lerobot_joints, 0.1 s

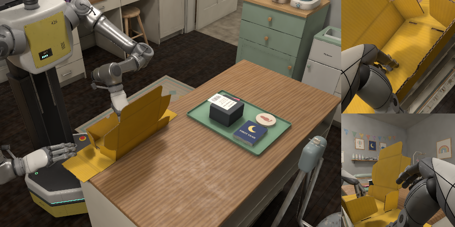R joints 6 55 3 95 136 -56 -39, 563 -352 932, 10 86 -50, 73 28 62, 84, tips 10 1 134, 25 101 135, 7 101 136, -11 102 131. L joints 53 25 -63 114 35 -89 60, 562 -43 866, -11 6 -99, -89 44 13, 104, tips 9 10 133, 24 -111 135, 6 -113 135, -12 -113 131. Torso joints 701. Base. Camera 1418 -857 1822, -45 64 -62, 82 57 -1
{"right_j1.pos": 5.6, "right_j2.pos": 55.3, "right_j3.pos": 3.0, "right_j4.pos": 95.3, "right_j5.pos": 136.4, "right_j6.pos": -55.5, "right_j7.pos": -38.7, "right_grip.pos": 81, "right_thumb_x.pos": 10.5, "right_thumb_y.pos": 0.7, "right_thumb_z.pos": 133.6, "right_index_x.pos": 24.8, "right_index_y.pos": 101.3, "right_index_z.pos": 135.1, "right_middle_x.pos": 6.6, "right_middle_y.pos": 101.5, "right_middle_z.pos": 135.6, "right_ring_x.pos": -11.5, "right_ring_y.pos": 102.1, "right_ring_z.pos": 131.3, "left_j1.pos": 53.2, "left_j2.pos": 25.1, "left_j3.pos": -63.1, "left_j4.pos": 113.7, "left_j5.pos": 34.6, "left_j6.pos": -88.6, "left_j7.pos": 59.5, "left_grip.pos": 100, "left_thumb_x.pos": 8.8, "left_thumb_y.pos": 9.9, "left_thumb_z.pos": 133.1, "left_index_x.pos": 24.3, "left_index_y.pos": -110.8, "left_index_z.pos": 135.4, "left_middle_x.pos": 6.5, "left_middle_y.pos": -113.5, "left_middle_z.pos": 135.3, "left_ring_x.pos": -11.7, "left_ring_y.pos": -112.8, "left_ring_z.pos": 130.9, "t1.pos": 700.8, "forward.pos": 0.0, "left.pos": 0.0, "turn_left.pos": 0.0}

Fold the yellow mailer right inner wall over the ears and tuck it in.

{"right_j1.pos": -3.6, "right_j2.pos": 51.9, "right_j3.pos": 8.7, "right_j4.pos": 100.6, "right_j5.pos": 136.3, "right_j6.pos": -55.8, "right_j7.pos": -49.9, "right_grip.pos": 82, "right_thumb_x.pos": 10.4, "right_thumb_y.pos": 0.4, "right_thumb_z.pos": 133.6, "right_index_x.pos": 24.7, "right_index_y.pos": 101.5, "right_index_z.pos": 135.1, "right_middle_x.pos": 6.6, "right_middle_y.pos": 101.0, "right_middle_z.pos": 134.8, "right_ring_x.pos": -11.4, "right_ring_y.pos": 102.3, "right_ring_z.pos": 131.3, "left_j1.pos": 53.4, "left_j2.pos": 24.7, "left_j3.pos": -63.0, "left_j4.pos": 111.9, "left_j5.pos": 37.1, "left_j6.pos": -88.5, "left_j7.pos": 58.5, "left_grip.pos": 100, "left_thumb_x.pos": 8.9, "left_thumb_y.pos": 9.9, "left_thumb_z.pos": 133.4, "left_index_x.pos": 24.4, "left_index_y.pos": -112.8, "left_index_z.pos": 135.3, "left_middle_x.pos": 7.5, "left_middle_y.pos": -127.9, "left_middle_z.pos": 133.3, "left_ring_x.pos": -11.7, "left_ring_y.pos": -113.0, "left_ring_z.pos": 130.8, "t1.pos": 699.3, "forward.pos": 0.0, "left.pos": 0.0, "turn_left.pos": 0.0}
